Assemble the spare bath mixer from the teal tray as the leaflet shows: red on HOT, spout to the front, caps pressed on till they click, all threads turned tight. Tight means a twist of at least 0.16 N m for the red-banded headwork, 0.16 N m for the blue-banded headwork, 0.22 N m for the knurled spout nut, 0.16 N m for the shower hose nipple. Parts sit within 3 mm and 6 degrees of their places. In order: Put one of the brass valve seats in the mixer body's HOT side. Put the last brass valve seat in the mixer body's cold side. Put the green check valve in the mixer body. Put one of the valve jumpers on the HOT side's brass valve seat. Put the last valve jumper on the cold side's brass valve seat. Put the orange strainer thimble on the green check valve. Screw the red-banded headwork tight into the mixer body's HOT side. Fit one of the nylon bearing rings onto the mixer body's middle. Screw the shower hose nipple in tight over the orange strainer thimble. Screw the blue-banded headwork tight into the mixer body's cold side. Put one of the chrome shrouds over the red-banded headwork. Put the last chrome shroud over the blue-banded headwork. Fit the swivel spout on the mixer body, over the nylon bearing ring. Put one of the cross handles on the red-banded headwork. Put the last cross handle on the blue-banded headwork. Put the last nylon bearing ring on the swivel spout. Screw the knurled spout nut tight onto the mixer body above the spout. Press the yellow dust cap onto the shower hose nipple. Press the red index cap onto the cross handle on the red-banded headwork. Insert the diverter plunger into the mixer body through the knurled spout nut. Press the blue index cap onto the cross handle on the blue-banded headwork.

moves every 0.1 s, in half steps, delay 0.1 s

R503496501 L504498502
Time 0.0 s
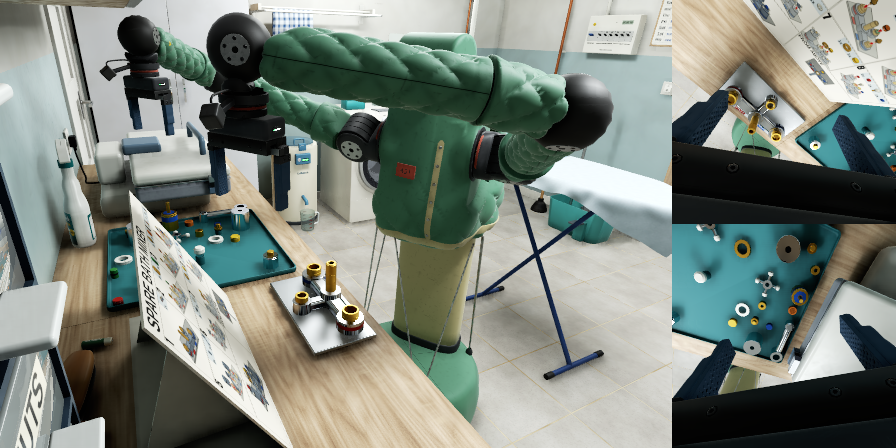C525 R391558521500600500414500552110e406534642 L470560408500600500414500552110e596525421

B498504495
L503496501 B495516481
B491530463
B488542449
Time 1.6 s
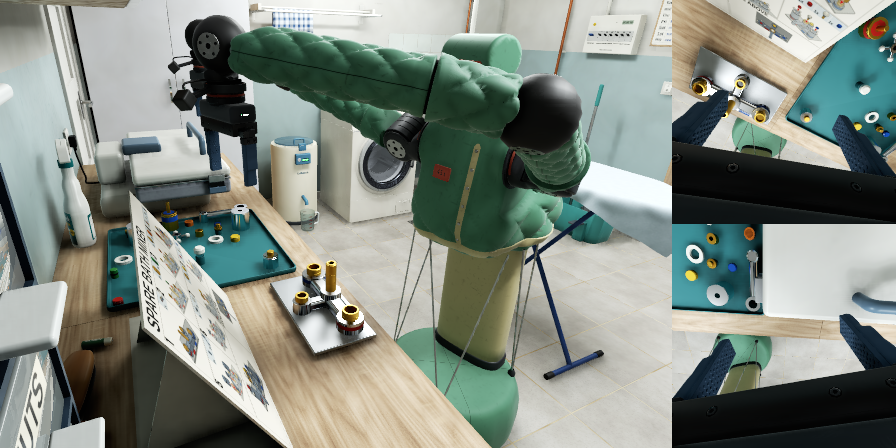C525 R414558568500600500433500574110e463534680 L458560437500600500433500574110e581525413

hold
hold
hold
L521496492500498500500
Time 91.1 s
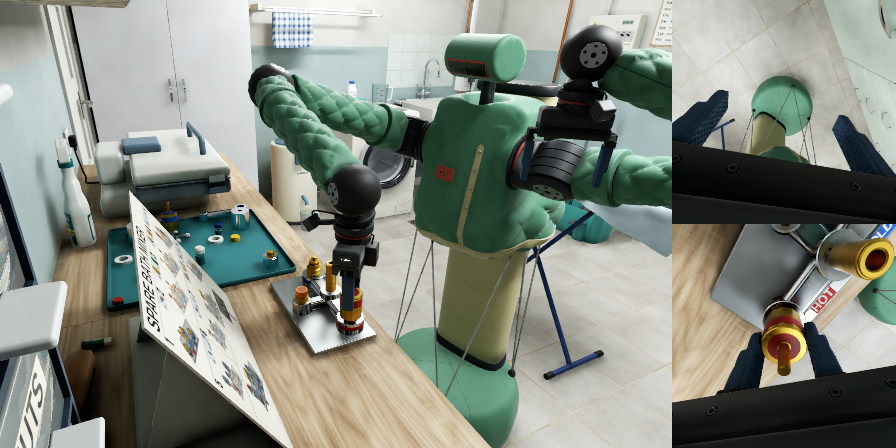C525 R512614419500600500546500589041e466529534 L607560438500600500405500530110e716552402

R501500504501602502500
R501500504500604500500e526472485
R501500504500604500500
R501500504500606500500
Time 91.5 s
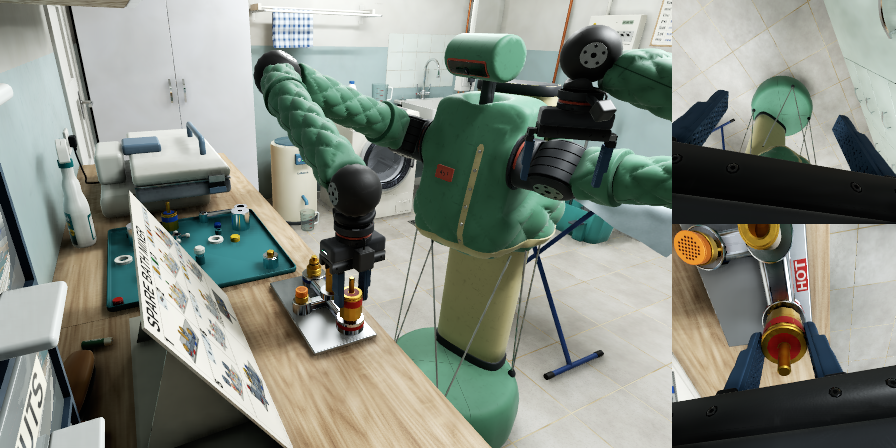C525 R512614419500600500595500531041e470521533 L607560438500600500405500530110e716552402

R501500504500604500500e531472481
R501500504500602500500
R501500504500604500500
R501500504500606500500e540468477
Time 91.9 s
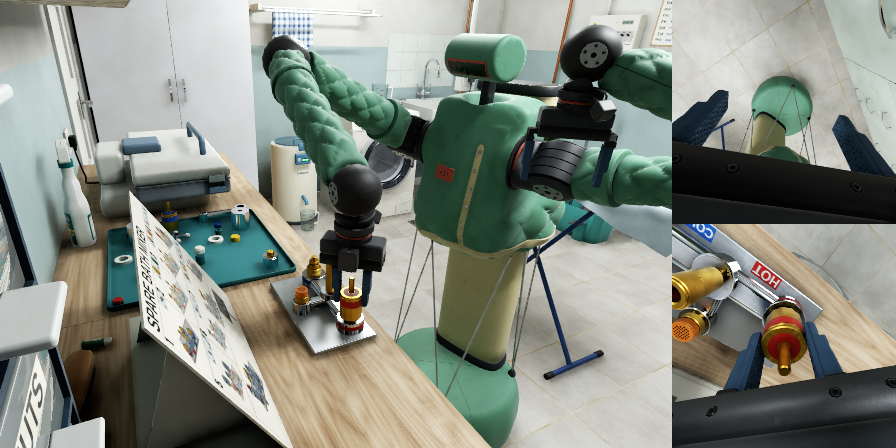C525 R512614419500600499589500455041e476513533 L607560438500600500405500530110e716552402

R501500504500606500500
R502500503500604500500
R501500504500604500500e549468473
R501500504500602500500
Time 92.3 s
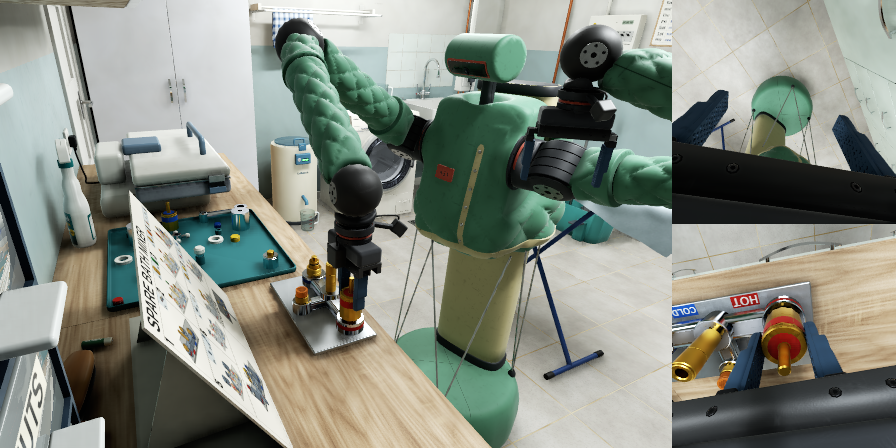C525 R512614419500600499530499405041e486503531 L606560438500600500405500530110e716552402

R501500504500604500500
R499500503501602502500
R499500503503600501500
R499500503500580500500e528496478
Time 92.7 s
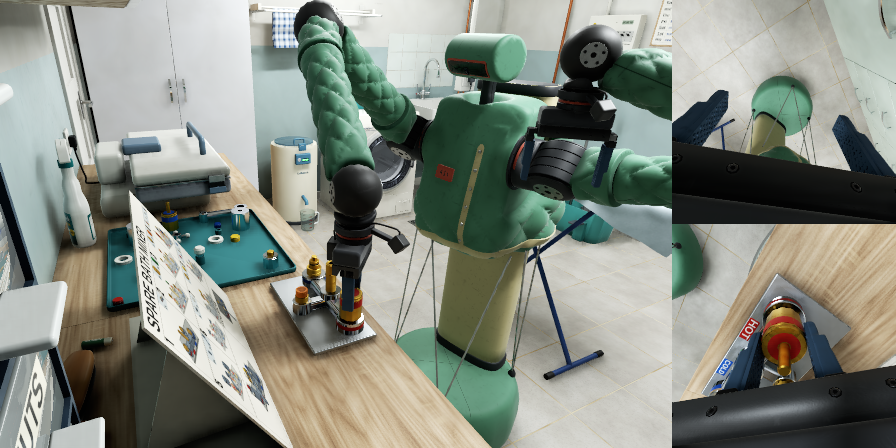C525 R512614419500600500454500411041e498494528 L607560438500600500405500530110e716552402

R499500503500558500500e509510484
R499500503500532500500
R501500504500510500500
hold
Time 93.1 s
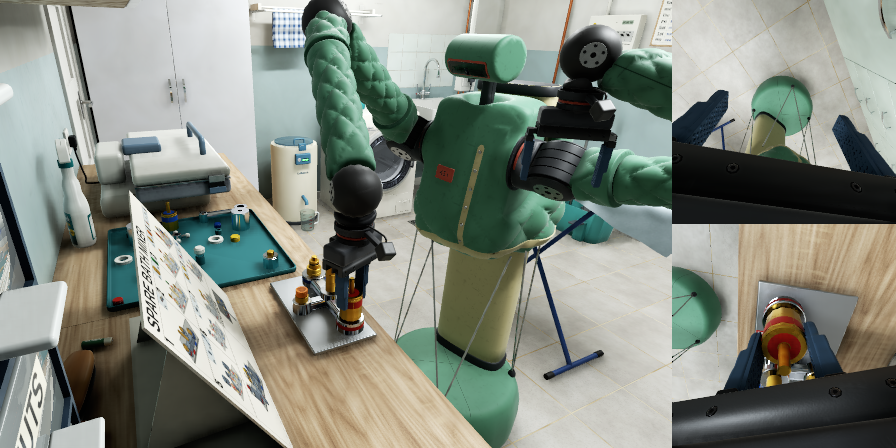C525 R512614419500600500432500427041e499493528 L606560438500600500405500530110e716552402

hold
R501500504500498500510
R501500504500498500509
hold
hold
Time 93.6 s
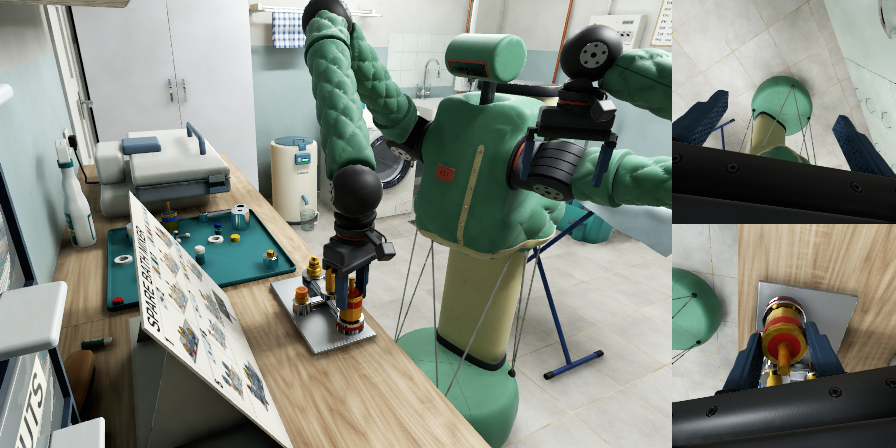C525 R512615419500600500432500427050e499493527 L607560438500600500405500530110e716552402

R501496502500496500500
R501496502500478500500
R499498503500454500500e449548497
R498498504500426500500e425568504
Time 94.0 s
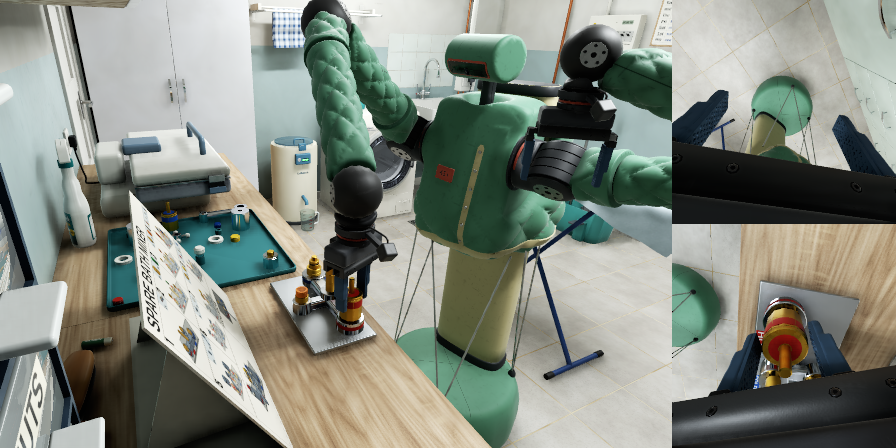C525 R512615419500600500437500422050e498494528 L607560438500600500405500530110e716552402

R498498504500404500500
R499496503500398500500
R504496502500398500500
R501496502500394500500
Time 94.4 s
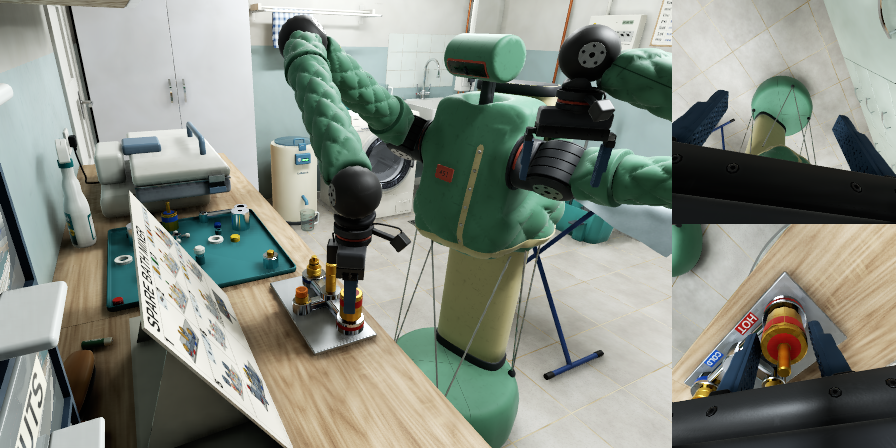C525 R512615419500600500508500400050e481507531 L606560438500600500405500530110e716552402

R501496502500396500500
R499498503499394498500e465556495
R501498504499396498500
R499496503498394501500
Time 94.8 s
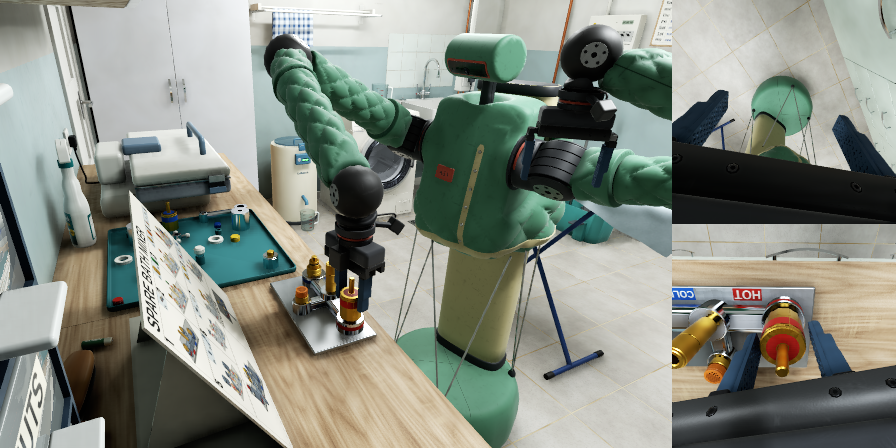C525 R512614419500600500576500435050e473517533 L606560437500600500405500530110e716552402

R499498503498392501500
R499498503500394500500e478550493
R499496503500394500500
R502496503500396500500
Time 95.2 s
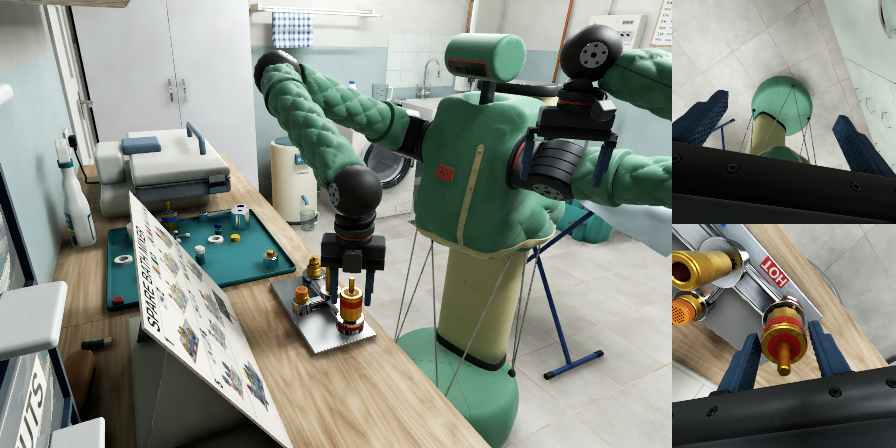C525 R512614419500600500599500510050e468526534 L607560438500600500405500530110e717552402

R501498504500394500500e486544490
R499498503500394500500
R501496502500394500500
R499498503500394500500e490542490
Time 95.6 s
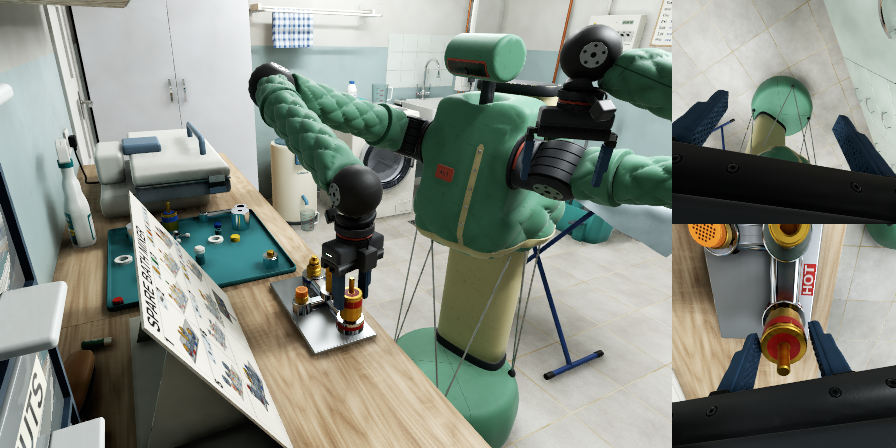C525 R512614419500600500562500578050e464534534 L607560438500600500405500530110e717552402

R499496503500394500500
R501496502500396500500
R501498504500394500500e495536489
R499498503500394500500
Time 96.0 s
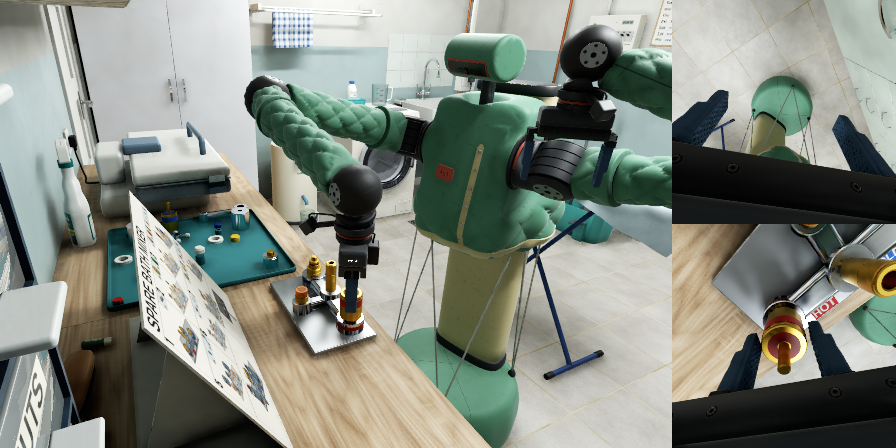C525 R512614419500600500487500599050e461540534 L607560438500600500405500530110e717552402

R499496503500394500500
R499496503500396500500e498532490
R499496503500396500500
R502496503500394500500
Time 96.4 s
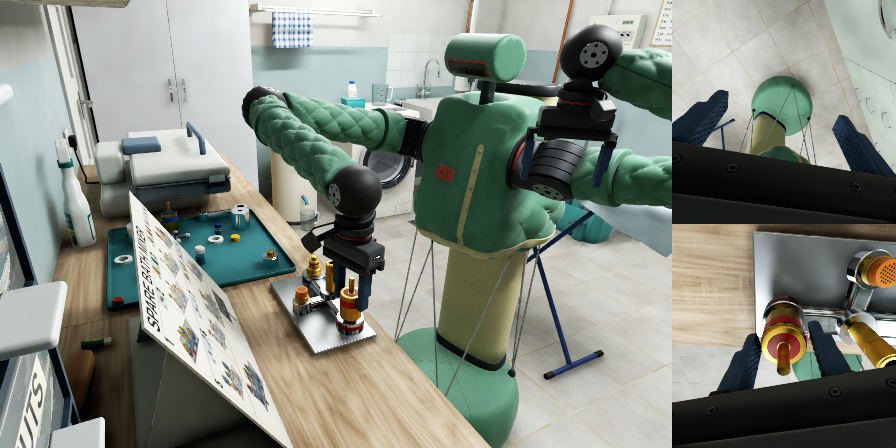C525 R512614419500600500420500559050e460545534 L606560438500600500405500530110e717552402

R502498503500400500500e499528491
R499496503500416500500
R499496503500440500500
R499498503500468500500
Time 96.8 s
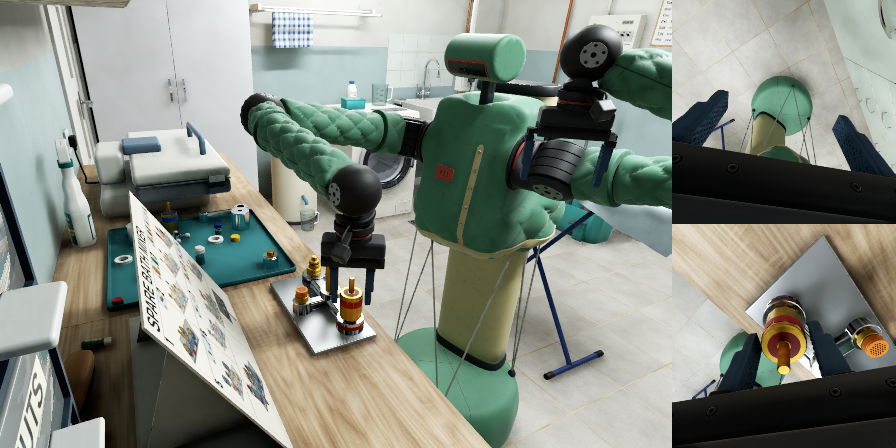C525 R512614419500600500400500495050e459549534 L607560438500600500405500530110e717552402

hold
hold
hold
R502496503500500500460
R502496503500500500460
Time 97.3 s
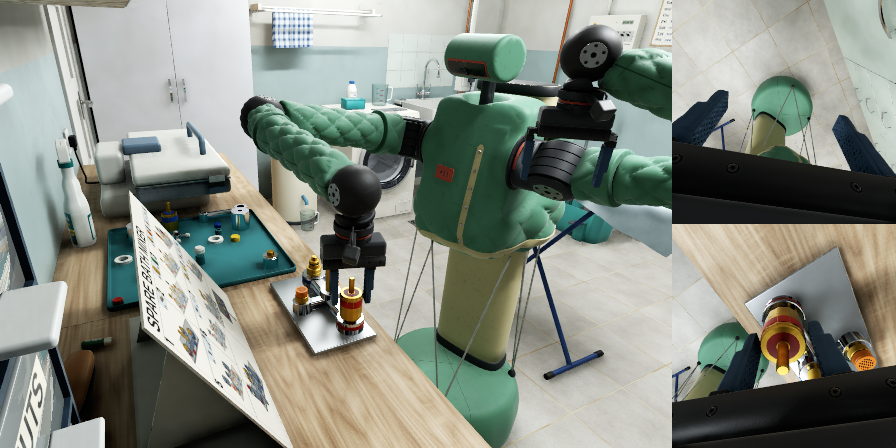C525 R512614419500600500401500486050e459550534 L607560438500600500405500530110e717552402

R499496503498500501460
R499498503498500501490
R499498503500512500490
R499498503500534500490
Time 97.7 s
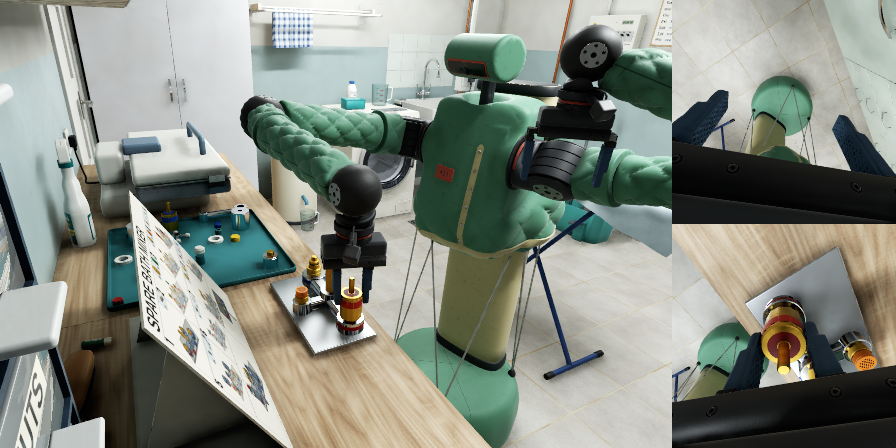C525 R512614419500600500401500486042e459550534 L607560438500600500405500530110e717552402

R499498503500560500500
R499498503500586500500e510486490
R499498503500602500500
R499498503500606500500
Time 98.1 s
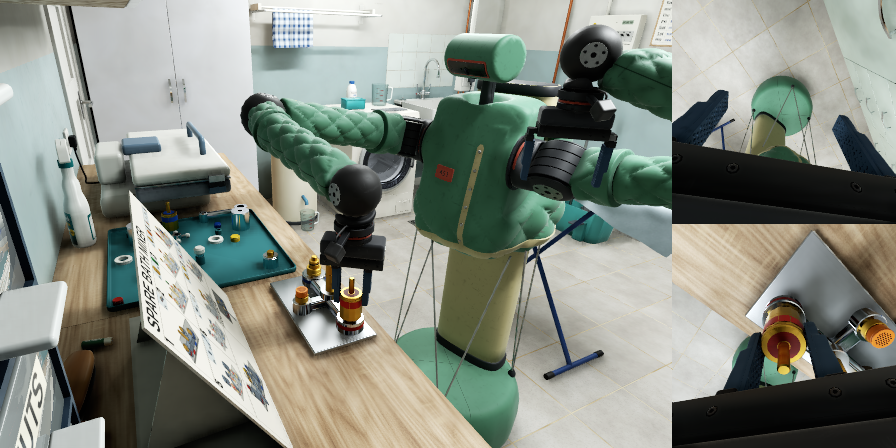C525 R512614419500600500404500528041e459547534 L607560438500600500405500530110e716552402

R499498503500606500500e512482489
R499498503500606500500
R499498503500606500500
R499498503500604500500
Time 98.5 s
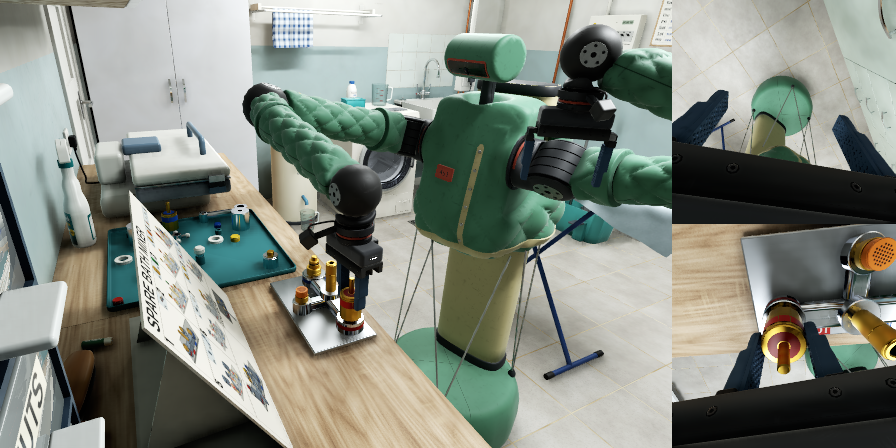C525 R512614419500600500463500593041e461541534 L607560438500600500405500530110e717552402

R499498503500604500500e515478490
R499498503500606500500
R499498503500608500500
R499498503500608500500e518476487
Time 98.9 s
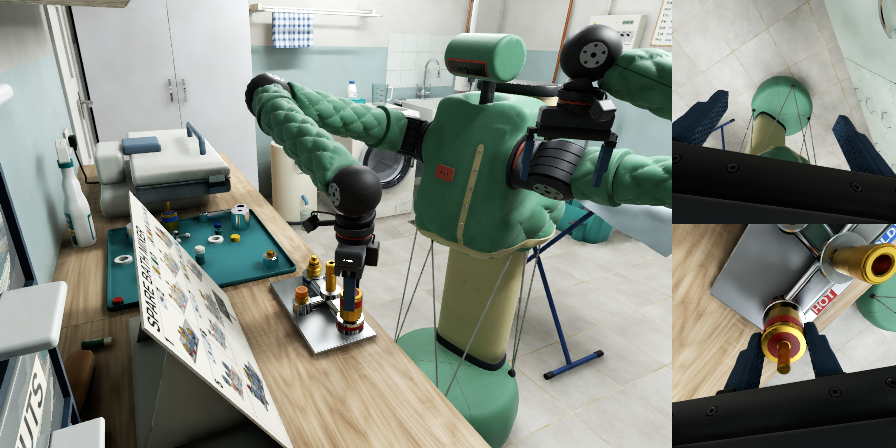C525 R512614419500600500541500591041e464534534 L607560438500600500405500530110e717552402

R499498503500604500500
R499498503500606500500
R499498503500604500500e524472486
R501498504500608500500
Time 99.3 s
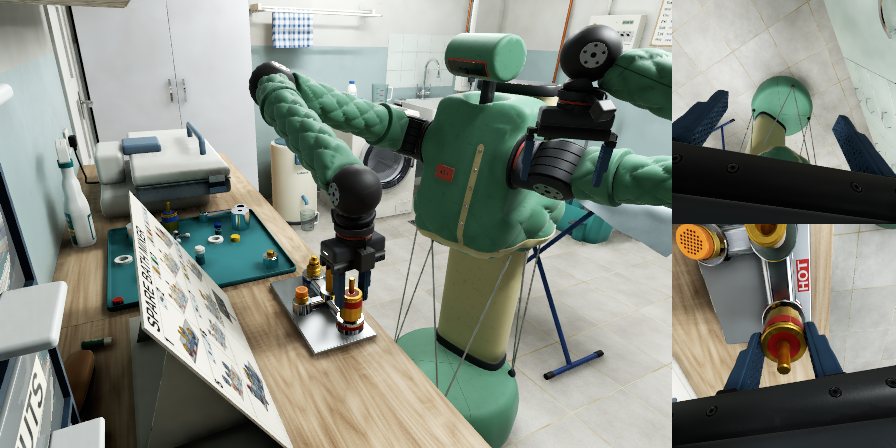C525 R512614419500600499594500535041e467527534 L607560438500600500405500530110e716552402

R501498504500608500500
R501498504502608499500
R501498504502606499500e531470481
R501498504500604500500
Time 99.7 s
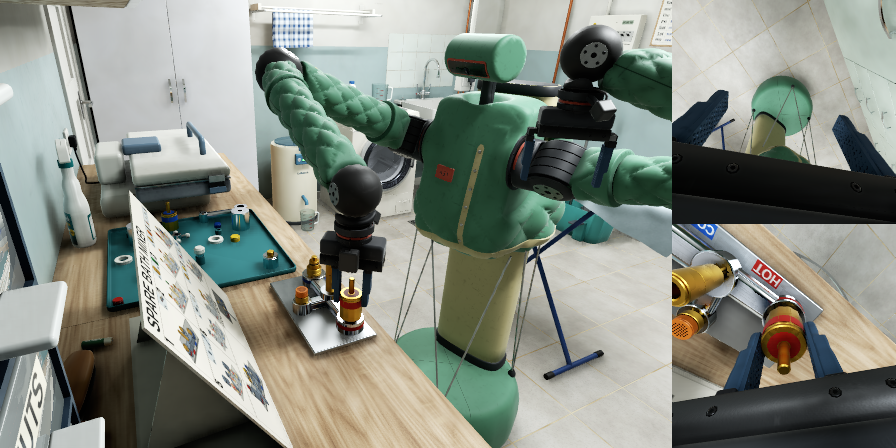C525 R512614419500600500590500457042e472518533 L607560438500600500405500530110e716552402

R501498504500606500500
R501498504500606500500
R501498504500606500500e541468479
R501498504500606500500
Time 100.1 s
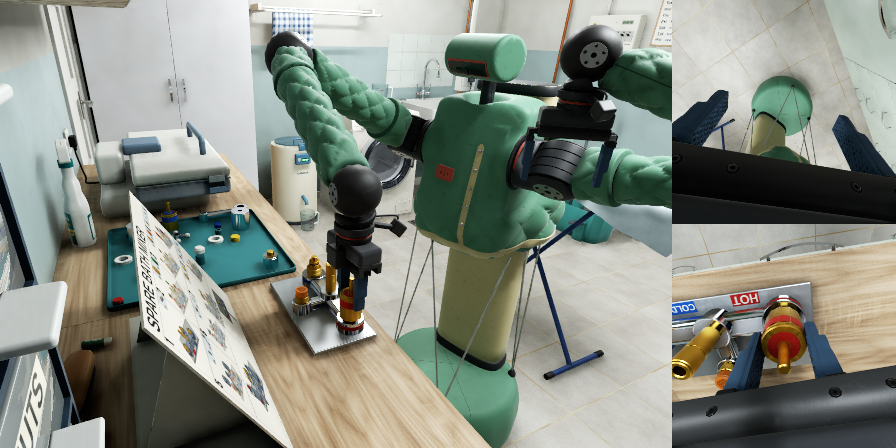C525 R512614419500600500532500405041e480509532 L607560438500600500405500530110e716552402

R501498504500606500500
R499498503500604500500
R499498503500594500500
R499498503500574500500
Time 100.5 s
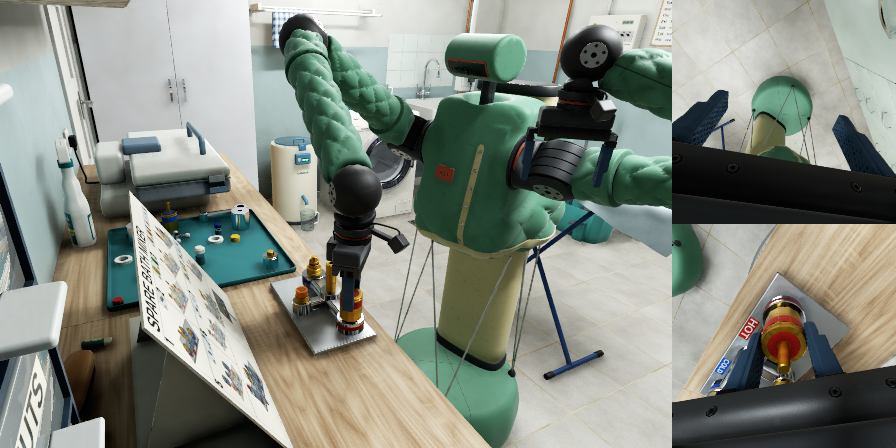C525 R512614419500600499455500411041e489500530 L607560438500600500405500530110e716552402

R499498503501546502500
R499498503501520502500
hold
R499498503500500500500
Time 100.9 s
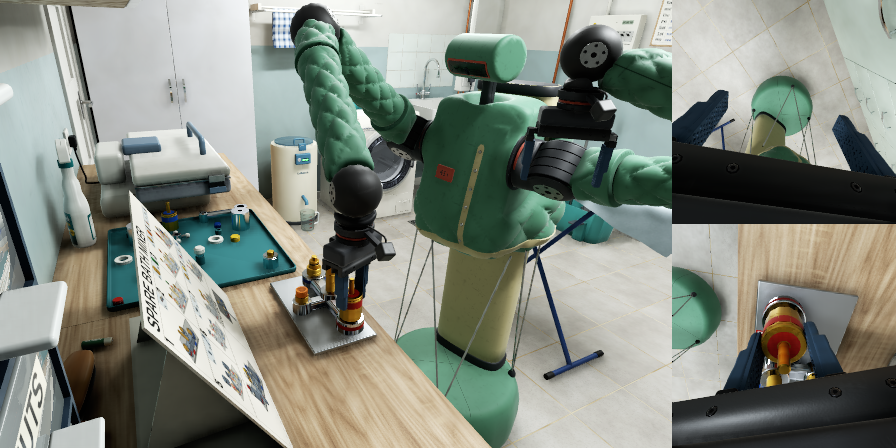C525 R512614419500600500432500427041e492497529 L607560438500600500405500530110e716552402

hold
R499498503500500500510
R499498503500500500509
hold
hold
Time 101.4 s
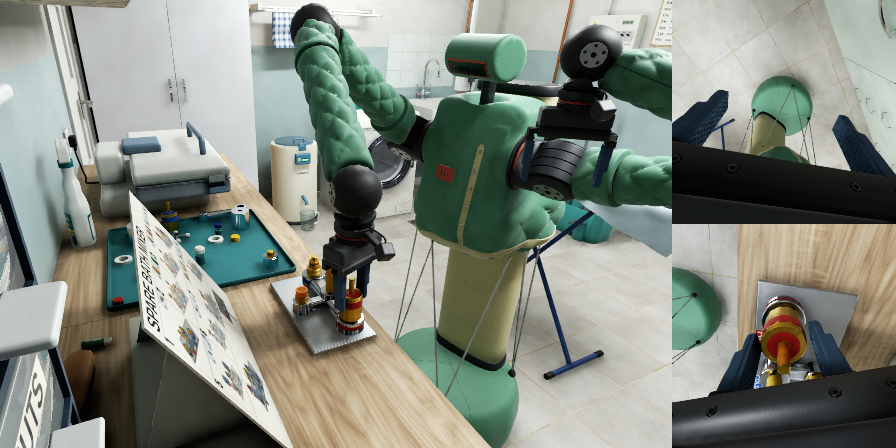C525 R512615419500600500431500427050e492498529 L607560437500600500405500530110e716552402

R502496503500488500500
R502496503500466500500
R499496503500440500500e473534492
R499496503500414500500
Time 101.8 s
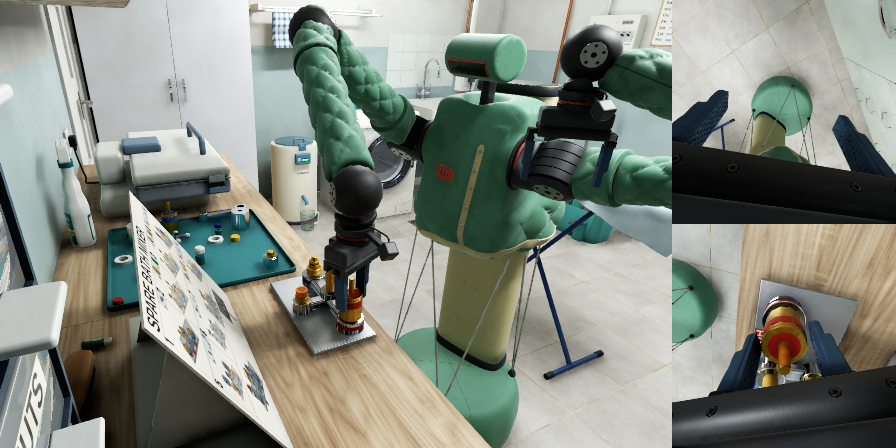C525 R512614419500600500446500416050e489500530 L607560438500600500405500530110e716552402

R499496503500400500500
R501500504500396500500
R499498503500396500500
R501496502500396500500
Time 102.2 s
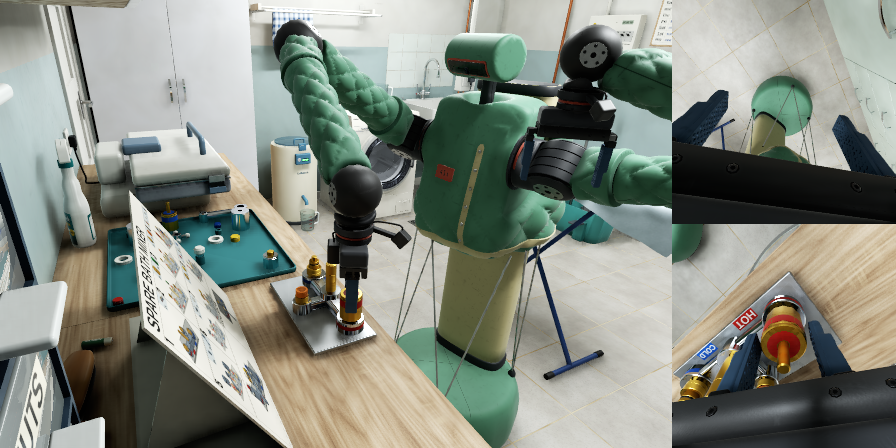C525 R512615419500600500517500401050e479510532 L606560438500600500405500530110e716552402

R501496502500394500500e469554494
R501498504500394500500
R501498504500394500500
R499498503499394498500e475552493
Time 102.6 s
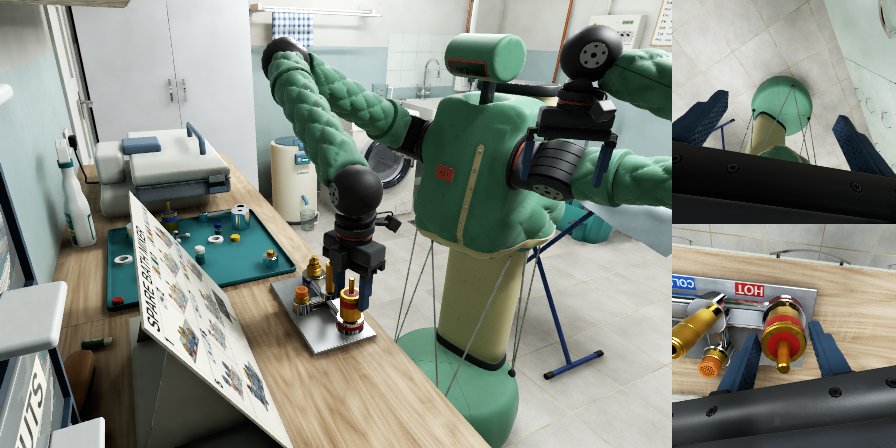C525 R512614419500600500583501444050e472519533 L607560437500600500405500530110e716552402

R499498503499394498500
R501496502500392500500
R502498503500394500500
R499498503500394500500e486544490
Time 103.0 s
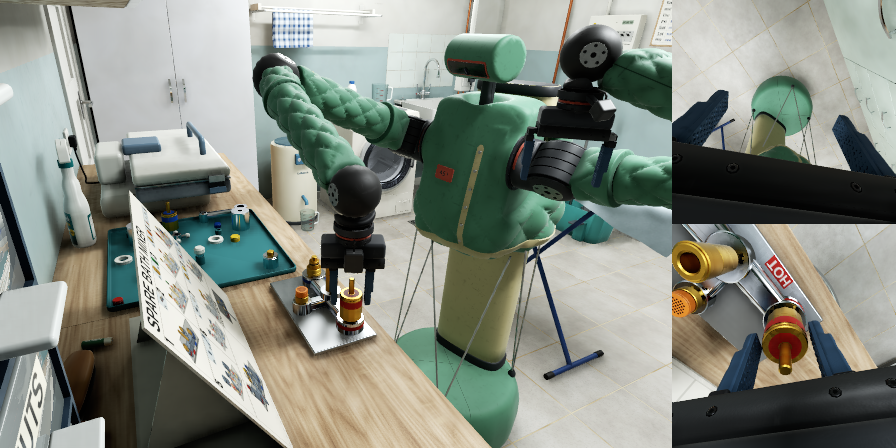C525 R512614419500600500598500521050e467528534 L606560438500600500405500530110e716552402

R499498503500396500500
R501496502500394500500
R499498503500396500500e490540490
R501498504500392500500
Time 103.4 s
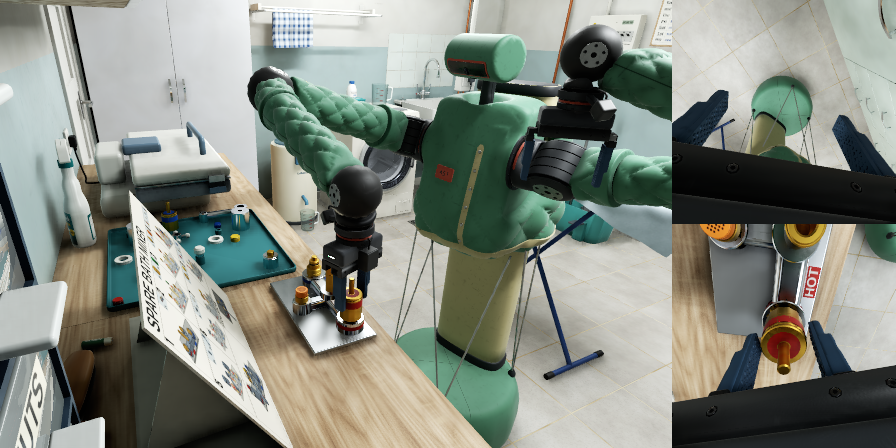C525 R512614419500600500554500584050e463535534 L607560438500600500405500530110e717552402

R502496503500392500500
R499498503500396500500e495536489
R499498503499394498500
R499496503500394500500
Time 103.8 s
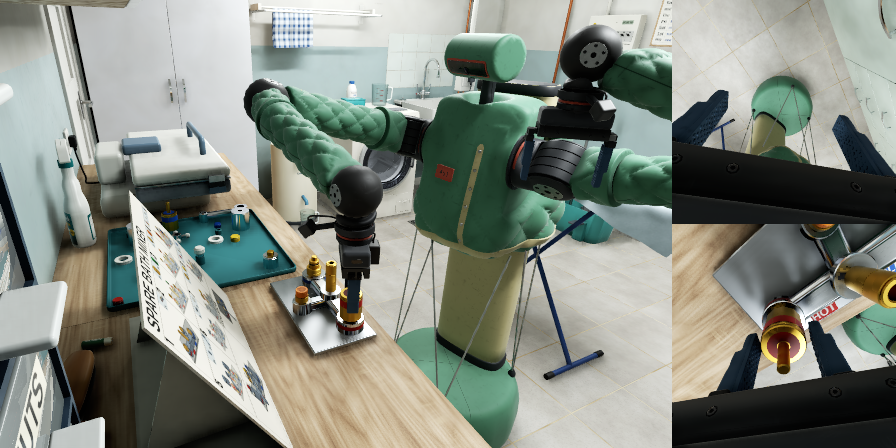C525 R512614419500600500477500597050e461541534 L607560438500600500405500530110e717552402

R499498503500394500500e499532488
R501496502500394500500
R502496503500396500500
R499498503500394500500
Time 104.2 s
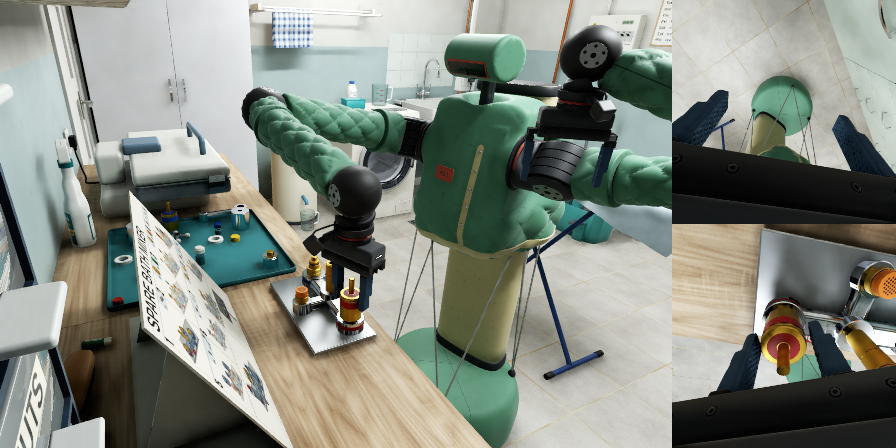C525 R512614419500600500414500552050e460547534 L607560437500600500405500530110e716552402

R499498503500404500500e500524490
R499498503500426500500
R502496503500454500500
R502498503500482500500
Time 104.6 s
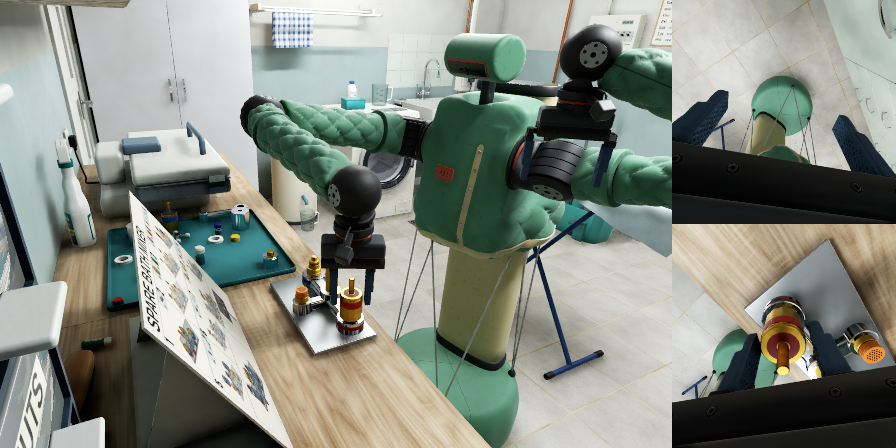C525 R512615419500600500400500491050e459550534 L606560438500600500405500530110e717552402

hold
R499496503
R499496503498500501460
R499496503498500501460
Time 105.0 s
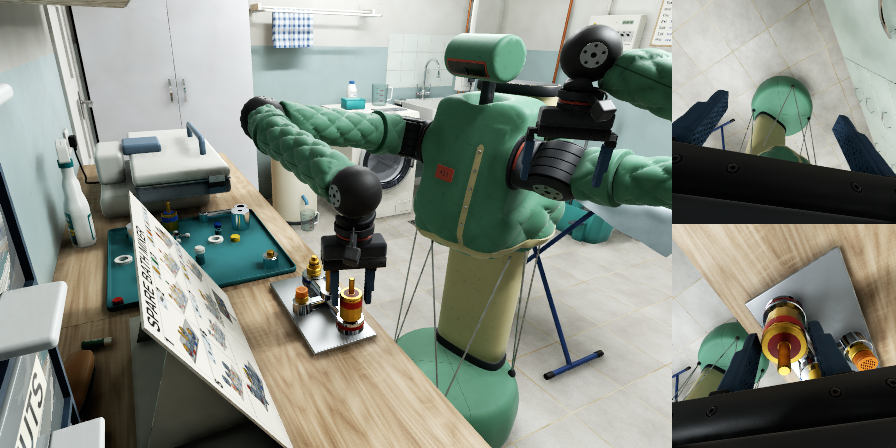C525 R512614419500600500401500486047e459550534 L607560438500600500405500530110e717552402

R499496503500500500460
R499496503500500500490
R499496503500504500490
R499496503500522500490
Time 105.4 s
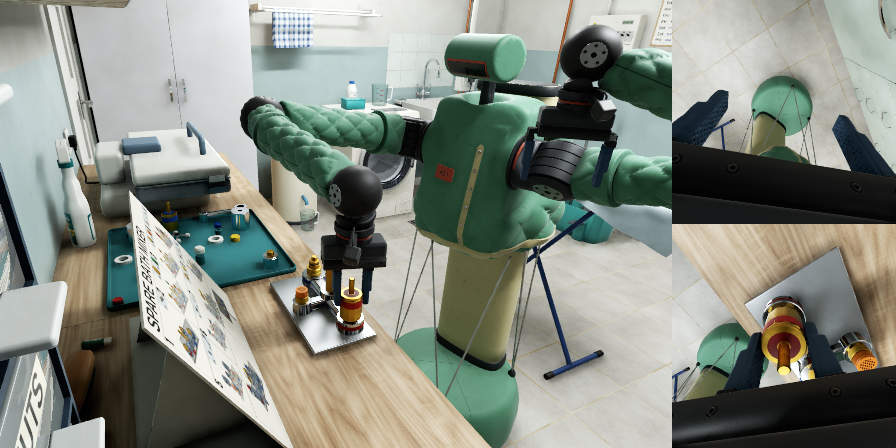C525 R512614419500600500401500487041e459550534 L607560438500600500405500530110e717552402

R499496503500546500500
R499496503500574500500
R499496503500596500500e510486490
R499496503500604500500
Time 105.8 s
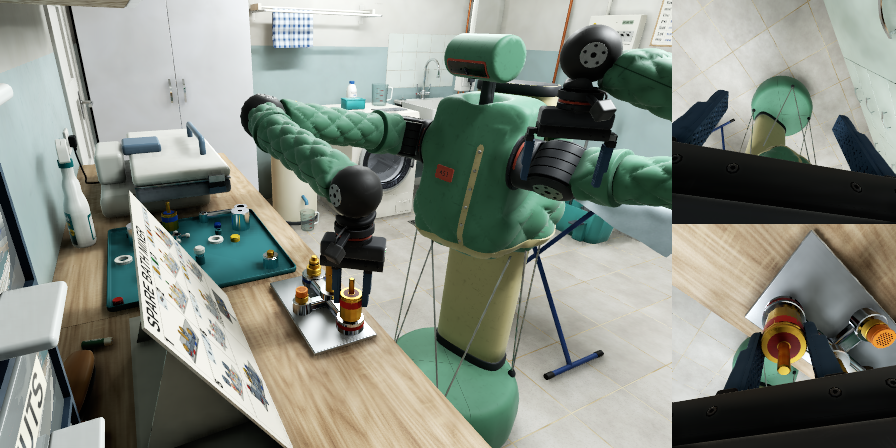C525 R512615419500600500407500538041e459547534 L607560438500600500405500530110e716552402

R499496503500606500500
R499496503500606500500e512482489
R499496503500606500500
R499496503500604500500
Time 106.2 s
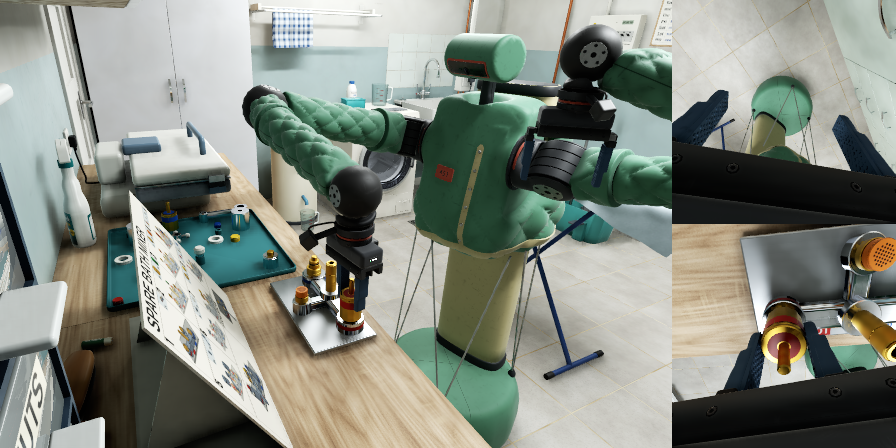C525 R512615419500600500462500592041e461542534 L607560438500600500405500530110e717552402

R499496503500608500500e513480491
R499496503500606500500
R499496503498608501500
R499496503498606501500e516478489
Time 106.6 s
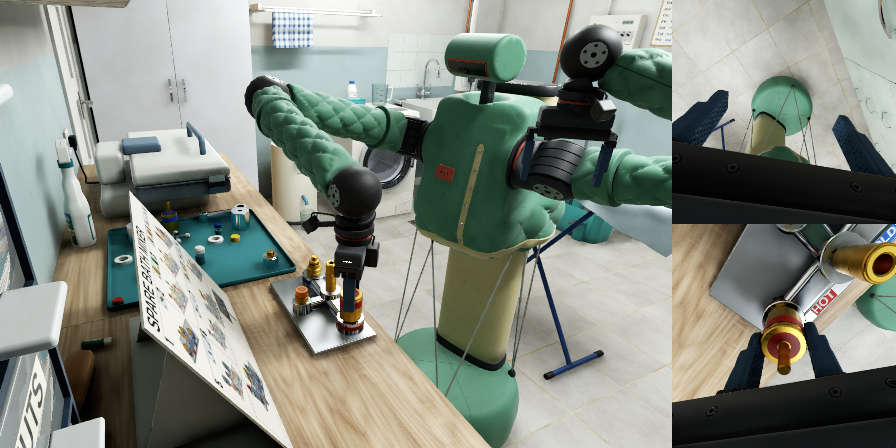C525 R512615419500600500540500592041e463536534 L607560438500600500405500530110e717552402

R499496503500606500500
R499496503500608500500e521472488
R499496503501606502500
R499496503501606502500
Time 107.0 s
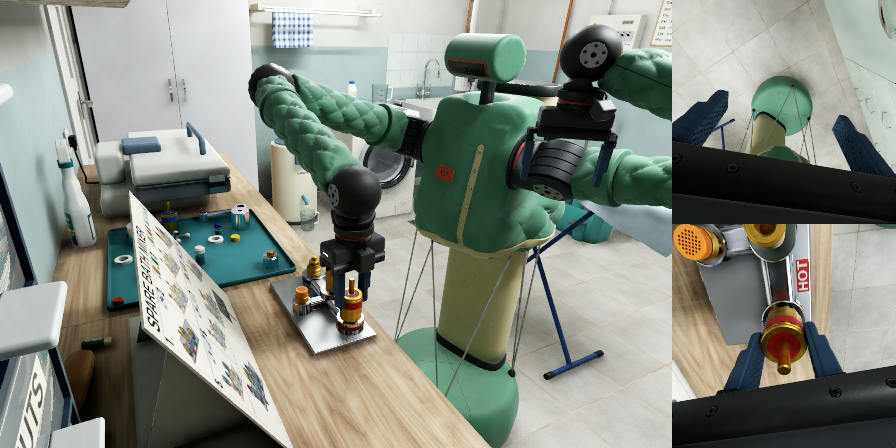C525 R512615419500600500594500534041e466529534 L607560438500600500405500530110e716552402

R499496503500604500500
R499496503500606500500e526470485
R499496503500606500500
R501496504500608500500
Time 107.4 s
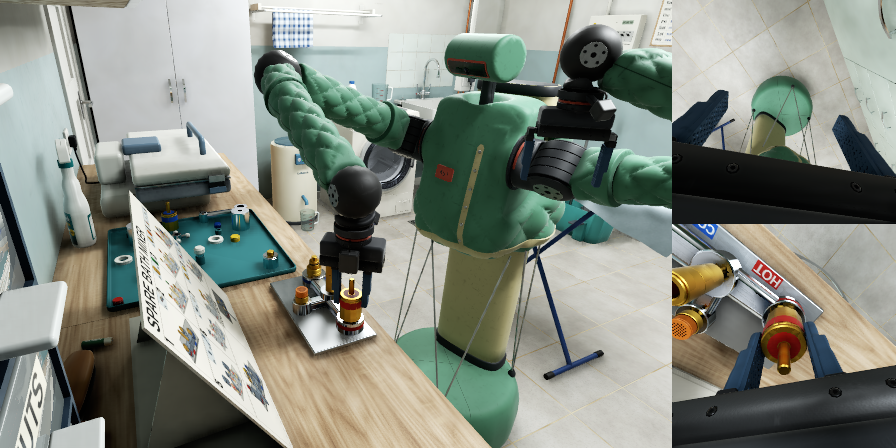C525 R512615419500600500590500457041e471521533 L607560438500600500405500530110e716552402

R501496504500606500500e533468482
R501496504500606500500
R501496504501604502500
R499496503501604502500
